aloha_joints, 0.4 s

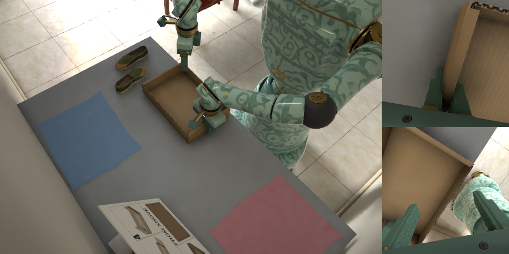R joints 110 44 -89 111 -121 114 -104, 483 -180 145, -2 0 -100, -71 -70 1, 80. L joints 105 11 -107 80 120 -88 95, 548 29 15, -1 0 -100, 2 -100 0, 9. Torso joints 211. Base. Camera 941 429 926, -33 -41 -85, -80 60 2
[1.826, 0.199, -1.863, 1.394, 2.092, -1.530, 1.651, 0.08, 1.926, 0.759, -1.559, 1.942, -2.110, 1.996, -1.818, 0.73, 0.211, 0.000, 0.000, 0.000]

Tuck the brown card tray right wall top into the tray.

[1.822, 0.200, -1.863, 1.390, 2.095, -1.531, 1.645, 0.32, 1.926, 0.759, -1.559, 1.941, -2.110, 1.996, -1.818, 0.73, 0.211, 0.000, 0.000, 0.000]
